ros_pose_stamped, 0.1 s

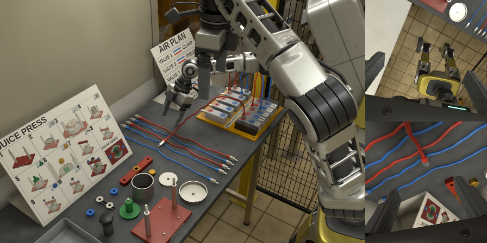R 630 -213 119, 25 35 -90, -83 56 -2, 75. L 361 181 564, 0 0 -100, 0 -100 0, 110. Base. Camera 183 828 952, 28 -75 -60, -93 -36 0
right_pose: {position: {x: 0.6300, y: -0.2126, z: 0.1186}, orientation: {x: -0.459, y: 0.860, z: 0.097, w: 0.200}}
right_gripper: {position: 0.0750}
left_pose: {position: {x: 0.3608, y: 0.1815, z: 0.5636}, orientation: {x: -1.000, y: -0.001, z: -0.001, w: 0.000}}
left_gripper: {position: 0.1100}
base: {forward: 0.0000, left: 0.0000, turn_left: 0.000}

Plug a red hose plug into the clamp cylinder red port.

right_pose: {position: {x: 0.6633, y: -0.2264, z: 0.1072}, orientation: {x: -0.382, y: 0.887, z: 0.101, w: 0.237}}
left_pose: {position: {x: 0.3608, y: 0.1815, z: 0.5635}, orientation: {x: -1.000, y: -0.001, z: 0.000, w: 0.000}}
base: {forward: 0.0000, left: 0.0001, turn_left: 0.000}
